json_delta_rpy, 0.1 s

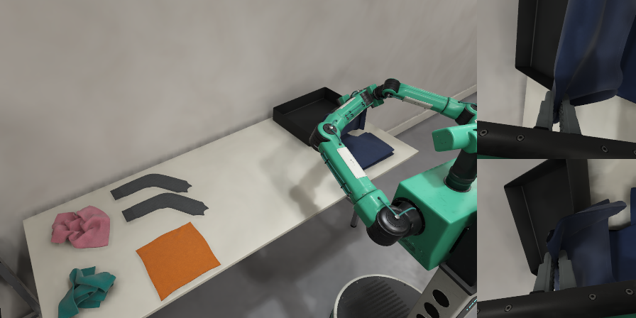R 790 -273 1078, 69 9 -71, -71 -9 -70, 8. L 768 -82 1082, 70 10 -71, -70 -10 -71, 9. Base. Camera -352 970 2039, 69 -31 -65, -43 -90 -3

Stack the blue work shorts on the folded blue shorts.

{"right": {"position": {"x": -8.1, "y": -1.5, "z": -2.3}, "rotation": {"roll": 0.0, "pitch": -0.4, "yaw": 0.1}, "grip": 0.06}, "left": {"position": {"x": -7.6, "y": -0.9, "z": -2.7}, "rotation": {"roll": 0.3, "pitch": -0.4, "yaw": 0.0}, "grip": 0.05}}
